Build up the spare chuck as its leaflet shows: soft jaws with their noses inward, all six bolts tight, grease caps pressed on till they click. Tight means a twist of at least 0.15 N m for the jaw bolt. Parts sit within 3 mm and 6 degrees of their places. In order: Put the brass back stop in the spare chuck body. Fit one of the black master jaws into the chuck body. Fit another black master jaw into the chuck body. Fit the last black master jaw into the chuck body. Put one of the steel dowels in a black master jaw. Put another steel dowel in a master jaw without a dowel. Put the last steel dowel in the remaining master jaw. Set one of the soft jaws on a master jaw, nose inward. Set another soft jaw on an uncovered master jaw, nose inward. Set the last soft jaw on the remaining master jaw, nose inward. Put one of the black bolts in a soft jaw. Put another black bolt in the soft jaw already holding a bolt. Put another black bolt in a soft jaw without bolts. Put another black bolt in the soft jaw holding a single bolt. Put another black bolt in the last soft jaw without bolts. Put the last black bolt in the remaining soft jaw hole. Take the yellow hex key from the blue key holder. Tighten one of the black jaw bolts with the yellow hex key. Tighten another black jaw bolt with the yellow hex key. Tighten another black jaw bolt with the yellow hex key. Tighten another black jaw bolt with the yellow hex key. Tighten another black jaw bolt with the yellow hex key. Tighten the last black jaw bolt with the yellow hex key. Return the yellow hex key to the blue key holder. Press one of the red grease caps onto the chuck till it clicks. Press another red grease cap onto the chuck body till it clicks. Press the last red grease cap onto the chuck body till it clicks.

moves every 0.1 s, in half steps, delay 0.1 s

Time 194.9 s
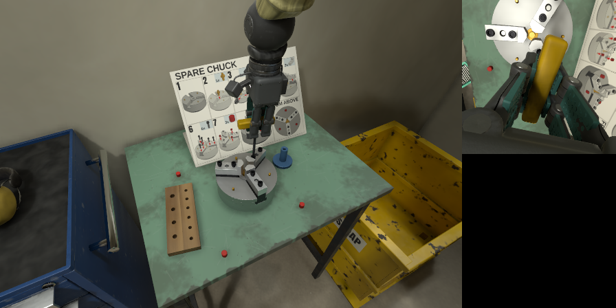C545 R513594362497600499490501599016e548444291

R500488496500528496500e473500475
R503484501499468498500e522492505
R500490504499420498500e563490535
R496498506500392500500e583494554
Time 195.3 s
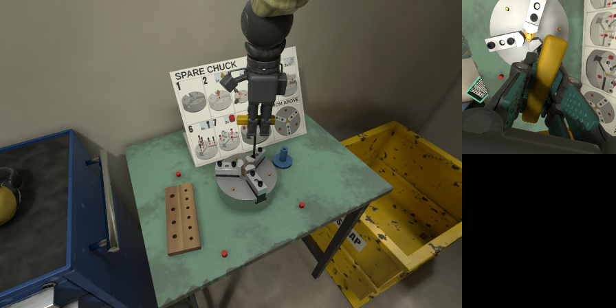C545 R513591362499600500497500600016e541444285

R494500507500384500500
R494498505500384500500
R493498503500384500500e588512560
R495498503500384500500e588518560
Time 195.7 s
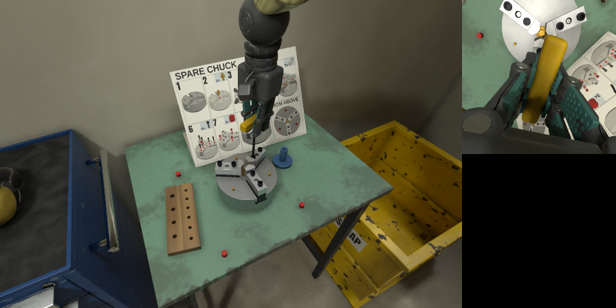C545 R512591363499600498422500562016e558443297

R495500503500386500500
R494498501499386498500e575526557
R490498498500384500500
R492498497500384500500
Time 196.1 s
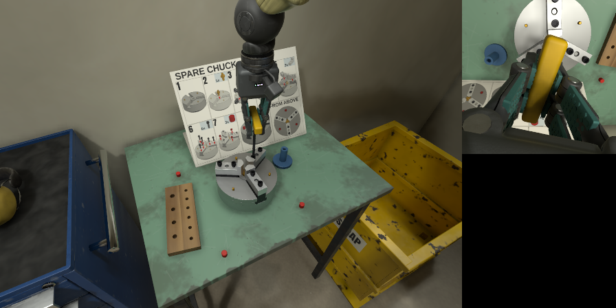C545 R511591363501600497402501479016e576448309

R496500495502386499500e568538552
R495498494502384499500
R495500494500384500500
R497500493500384500500e563550550
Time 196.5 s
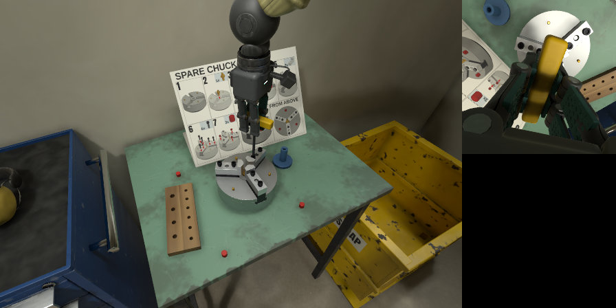C545 R510591362502600499453500412016e591456321

R498500492500384500500e563552545
R501500493502386499500e557552542
R503500492502386499500
R503500492500384500500
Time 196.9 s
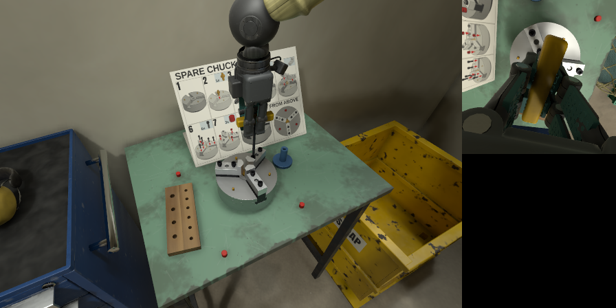C545 R510591361502600501538500407016e604466331

R504500494500386500500e548552533
R505498497502390499500
R506500499502390499500e541550527
R505500497501390497500
